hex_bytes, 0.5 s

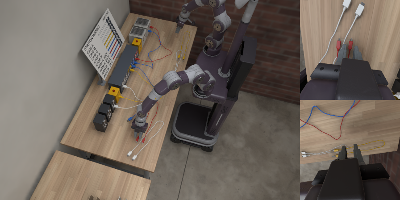R 221 1366 1496, -21 98 7, 29 -1 96, 24. L -77 1511 654, -13 94 -32, -93 0 37, 24. Base. Camera 1551, 0 85 53, 100 0 0

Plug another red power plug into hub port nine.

800800800800800800BF67FD82F88B83A7FB783C78800800800
